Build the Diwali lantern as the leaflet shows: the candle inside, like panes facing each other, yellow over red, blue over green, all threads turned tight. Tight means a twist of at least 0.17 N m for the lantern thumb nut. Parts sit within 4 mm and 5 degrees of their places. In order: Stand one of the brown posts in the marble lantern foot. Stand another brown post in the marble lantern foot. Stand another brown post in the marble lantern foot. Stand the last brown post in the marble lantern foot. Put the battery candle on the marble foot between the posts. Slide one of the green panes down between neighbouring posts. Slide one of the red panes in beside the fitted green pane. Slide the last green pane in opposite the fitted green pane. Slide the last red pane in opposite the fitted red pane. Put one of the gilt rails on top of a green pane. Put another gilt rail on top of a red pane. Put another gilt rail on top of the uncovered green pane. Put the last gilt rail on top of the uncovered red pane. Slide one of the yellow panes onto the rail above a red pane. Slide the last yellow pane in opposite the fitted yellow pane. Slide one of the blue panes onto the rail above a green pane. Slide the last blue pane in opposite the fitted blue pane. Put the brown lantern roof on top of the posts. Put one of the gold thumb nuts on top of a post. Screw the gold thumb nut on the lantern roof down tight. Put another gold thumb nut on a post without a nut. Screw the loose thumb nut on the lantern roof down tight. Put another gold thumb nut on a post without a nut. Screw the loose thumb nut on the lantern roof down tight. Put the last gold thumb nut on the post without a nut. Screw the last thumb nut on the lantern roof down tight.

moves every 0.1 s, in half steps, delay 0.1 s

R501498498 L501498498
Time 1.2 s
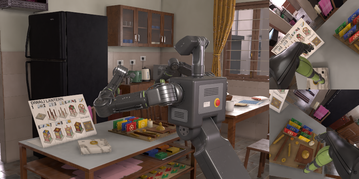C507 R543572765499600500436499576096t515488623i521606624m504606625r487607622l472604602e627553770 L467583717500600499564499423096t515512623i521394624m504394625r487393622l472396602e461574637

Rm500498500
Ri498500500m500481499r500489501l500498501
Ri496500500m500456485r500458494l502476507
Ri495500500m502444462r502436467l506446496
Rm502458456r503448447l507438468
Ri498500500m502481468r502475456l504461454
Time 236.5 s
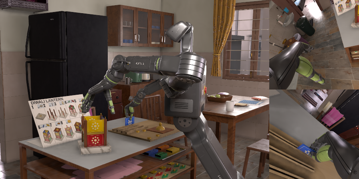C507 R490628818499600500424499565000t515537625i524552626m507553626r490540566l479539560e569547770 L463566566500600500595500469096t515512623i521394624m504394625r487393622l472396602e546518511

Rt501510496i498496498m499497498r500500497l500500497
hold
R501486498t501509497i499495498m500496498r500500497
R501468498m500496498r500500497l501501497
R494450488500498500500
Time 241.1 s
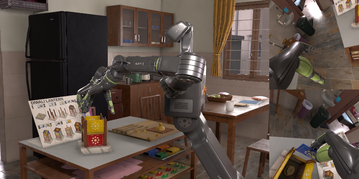C507 R427583684492600498404492473000t515538624i524552625m506553625r490542556l478542551e514529739 L463566566500600500595500469096t515512623i521394624m504394625r487393622l472396602e546518511

R504512501
R502506501
R502500501
hold
hold
R503516502t501507498r500501500
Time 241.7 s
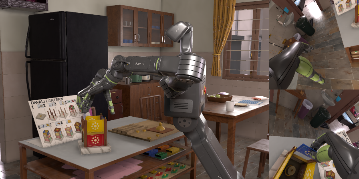C507 R427585684492600498404492473000t515538624i524552625m506553625r490542556l478542551e514531740 L463566566500600500595500469096t515512623i521394624m504394625r487393622l472396602e546518511

R503536502500502500500t500506498i499496499m500497499r500500501l501499501
R503548502
R503544500t500505499i499497499r500500502l501499502e495520496
R503540500r500500502e495514494
R502536501m500498499l500500502 Le500502500
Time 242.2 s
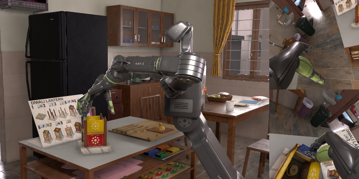C507 R427594684493600498404492474000t515538624i524552626m507553626r490542557l479541552e513535739 L463566566500600500595500469096t515512623i521394624m504394625r487393622l472396602e546518511

R503528502r500499501
R502512501r500499501
Rl501499501
Rr500500501
Rt501505499
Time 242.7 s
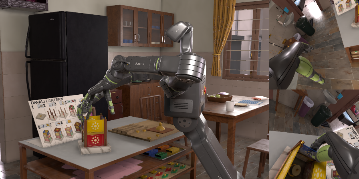C507 R427601684493600498404492474000t515538624i524552626m507553626r490541559l478541554e513538739 L463566566500600500595500469096t515512623i521394624m504394625r487393622l472396602e547518511

hold
Rt501504499i499498499
Rt500501500i500499500m500499500
R502496501t500499500i500501500m500501500
Rt500497500i500503500m500503500
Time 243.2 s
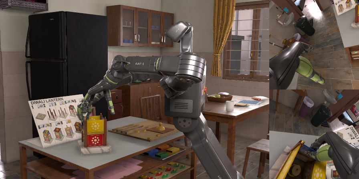C507 R427601684493600498404492474000t515538625i524553626m507553626r490541560l479540554e513538739 L463566566500600500595500469096t515512623i521394624m504394625r487393622l472396602e547518511

R502494501t500495500i500506500m500505500
R503478502t500485499i500517500m500516499r500500502l500500502
R506458502t500489500i500514500l500500503
R520446497m499510500
R536448494500498497500r500500502
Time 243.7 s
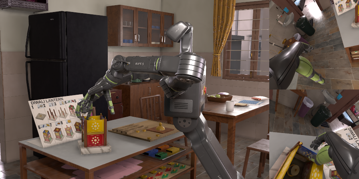C507 R427597684492600498404492474025t515526624i524566626m507567625r490541561l478540556e513536739 L463566566500600500595500469096t515512623i521394624m504394625r487393622l472396602e547518511

R559466491501498496500r500500502l500500502
R577486486502498494500r500500502
R584498487502498494500r500500502
R583498488502498494500l501499501e525482523
R573502488502498494500r500499501
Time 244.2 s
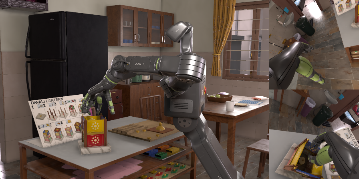C507 R444590681496600499404496473030t515524625i524569626m506570626r490541564l478540559e519530746 L463566566500600500595500469096t515512623i521394624m504394625r487393622l472396602e547518511

R557504489501498496500r500499501
R534514495
R513520499
R504524501
R502520501
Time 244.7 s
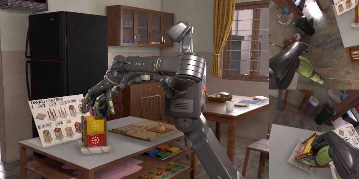C507 R456592679499600500404499472030t515524625i524569626m506570626r490540566l479539560e522530749 L463566566500600500595500469096t515512623i521394624m504394625r487393622l472396602e546518511

R503512502
hold
hold
hold
R500498500
R498498499
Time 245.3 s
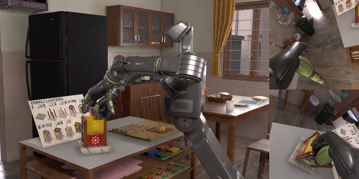C507 R456596679499600500404499472030t515524625i524569626m506570626r490540566l479539560e522532749 L463566566500600500595500469096t515512623i521394624m504394625r487393622l472396602e546518511

R497498500
R497498500
R497498500
R498498499
R500498500
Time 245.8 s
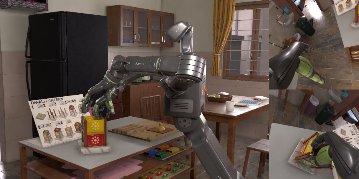C507 R454596678499600500404499472030t515524625i524569626m506570626r490540566l479539560e522532748 L463566566500600500595500469096t515512623i521394624m504394625r487393622l472396602e546518511

hold
hold
R508484503
R513468507500502500500
R525460523500512500500
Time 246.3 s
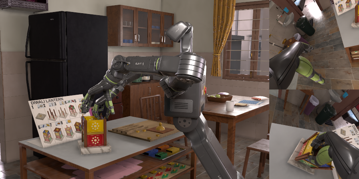C507 R455595678499600500404499472030t515524625i524569626m506570626r490540566l479539560e522532748 L463566566500600500595500469096t515512623i521394624m504394625r487393622l472396602e546518511

R540466544500526500500e536474526
R560488571500544500500
R576514590500558500500
R582526599500564500500
R582528601500566500500e567516541
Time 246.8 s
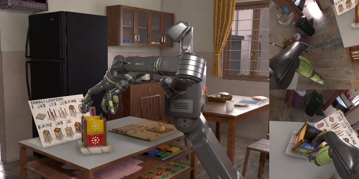C507 R467590693498600500400498502030t515524625i524569626m506570626r490540566l479539560e533529757 L463566566500600500595500469096t515512623i521394624m504394625r487393622l472396602e546518511

R582528601501566498500e567514536
R581528600501566498500e568520532
R583530600500566497500e572524527
R583530600500566497500e576522525
R582528601501564498500e579522520
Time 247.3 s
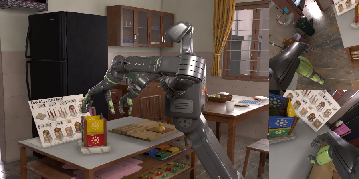C507 R488598720498600500420499560030t515524625i524569626m506570626r490540566l479539560e553534767 L463566566500600500595500469096t515512623i521394624m504394625r487393622l472396602e546519511

R582528601501564498500e583520515
R582530601501566498500e585518512
R582530601501566498500e583518505
R581528600501566498500e582514500
R581528600501566498500e578512495
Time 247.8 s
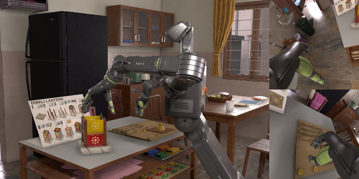C507 R510606747498600500469500595030t515524625i524569626m506570626r490540566l479539560e576540771 L464566566500600500595500469096t515512623i521394624m504394625r487393622l472396602e546518511

R581528600501564498500e573510491
R581528600500564500500
R581526600500564500500
R579526599501564498500
R574528593501562498500
